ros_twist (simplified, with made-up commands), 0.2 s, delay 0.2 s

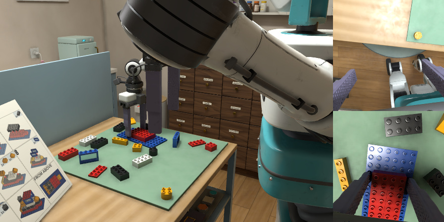R 603 -348 877, 0 0 -100, -40 -92 0, 74. L 339 155 1145, 0 0 -100, 0 -100 0, 128. Base. Camera 184 715 1354, 25 -91 -33, -96 -26 0

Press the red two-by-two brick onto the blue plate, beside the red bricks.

right_twist: {linear: {x: -0.195, y: 0.025, z: 0.052}, angular: {x: 0.02, y: 0.03, z: -0.18}}
right_gripper: {position: 0.045}
left_twist: {linear: {x: 0.000, y: 0.000, z: 0.000}, angular: {x: 0.00, y: 0.00, z: 0.00}}
left_gripper: {position: 0.128}
cmd_vel: {linear: {x: 0.000, y: 0.000}, angular: {z: 0.00}}
